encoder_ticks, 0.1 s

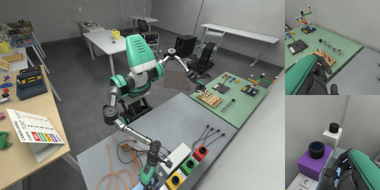R joints 103 41 -96 63 50 -80 123, 718 -391 966, 45 2 -89, 5 -100 0, 6, tips 19 32 107, 18 60 109, 6 45 62, -10 44 56, -22 42 50. L joints 60 116 -55 131 -121 55 -69, 440 470 991, 44 -20 -88, -42 -91 -1, 14, tips 17 -27 107, 17 -68 108, 6 -43 74, -10 -40 66, -21 -39 59. Torso joints 214. Base. Camera 778 -525 1748, -58 46 -68, 61 79 2
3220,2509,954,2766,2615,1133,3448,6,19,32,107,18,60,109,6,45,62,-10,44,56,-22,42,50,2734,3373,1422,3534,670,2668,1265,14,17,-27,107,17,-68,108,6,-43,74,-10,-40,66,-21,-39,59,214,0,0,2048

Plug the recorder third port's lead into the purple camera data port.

3219,2505,954,2760,2616,1135,3446,0,21,53,94,23,39,95,6,45,63,-10,44,55,-22,42,50,2734,3371,1423,3533,670,2669,1265,13,17,-27,107,17,-68,108,6,-43,74,-10,-40,66,-21,-39,59,214,0,0,2048
